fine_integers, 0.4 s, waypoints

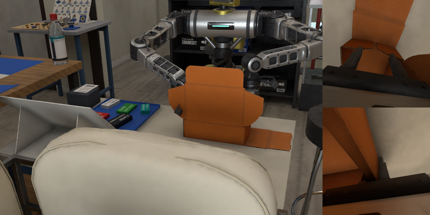R 386 -56 22, -39 3 -92, -3 -100 -2, 13. L 440 171 84, 1 0 -100, 100 -3 1, 67. Base. Camera 1684 283 640, -87 -32 -38, -33 94 -4
38646,-5579,2173,-30558,386,6179,1267,44009,17128,8447,22476,21792,89,6735,0,0,0

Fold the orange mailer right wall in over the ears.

38067,-5707,2146,-30517,305,7131,667,43913,17274,7364,22541,21890,-44,6804,-4,1,1
